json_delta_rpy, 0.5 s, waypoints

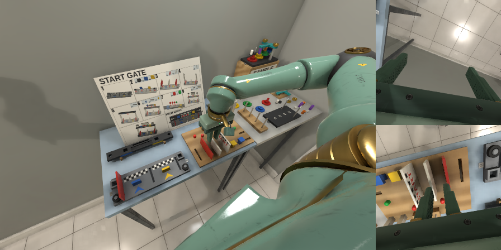R 363 -314 97, 0 0 -100, 17 99 0, 20. L 474 338 250, 0 0 -100, 0 100 0, 110. Base. Camera 155 -46 529, 54 -39 -74, -58 -81 0

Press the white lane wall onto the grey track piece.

{"right": {"position": {"x": -2.6, "y": -16.6, "z": -22.3}, "rotation": {"roll": -0.5, "pitch": 0.1, "yaw": -0.1}}, "left": {"position": {"x": 0.4, "y": 0.5, "z": -0.4}, "rotation": {"roll": 0.1, "pitch": 0.0, "yaw": 0.0}}}
